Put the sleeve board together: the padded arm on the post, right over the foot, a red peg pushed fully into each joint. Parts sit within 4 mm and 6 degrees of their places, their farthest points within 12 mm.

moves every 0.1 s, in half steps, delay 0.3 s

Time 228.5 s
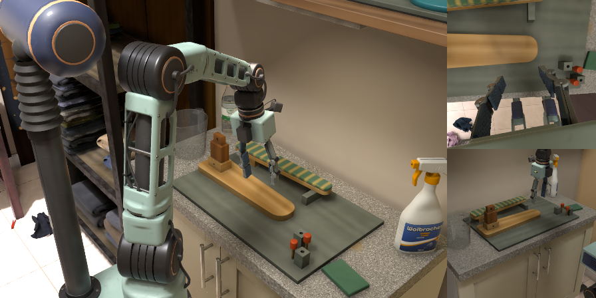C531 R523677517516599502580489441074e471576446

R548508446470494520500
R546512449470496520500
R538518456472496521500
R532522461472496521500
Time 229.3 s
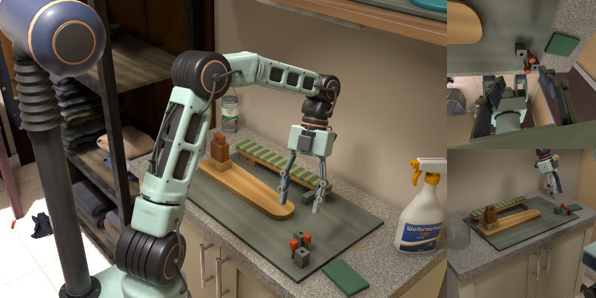C531 R547681490482589458587494451074e490590472

R507530490482496514500
R501520496488498509500
R498510499
hold
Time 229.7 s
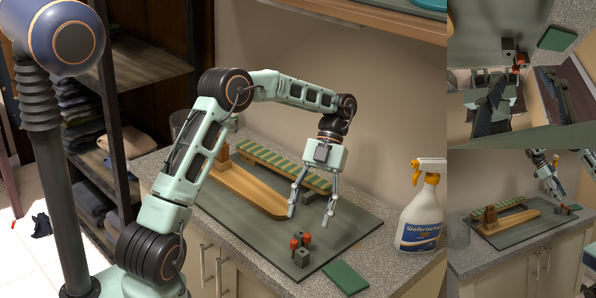C531 R552687484471575440589499455074e502603483

hold
R501508498501498498461
R504516498
R503524500
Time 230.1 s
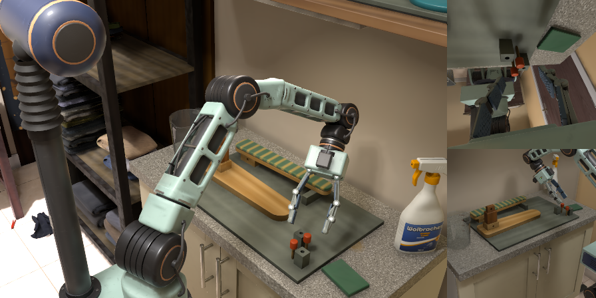C531 R552690483468570436590500456074e504607486

R500528500
R500524500
R500516500
R500508500
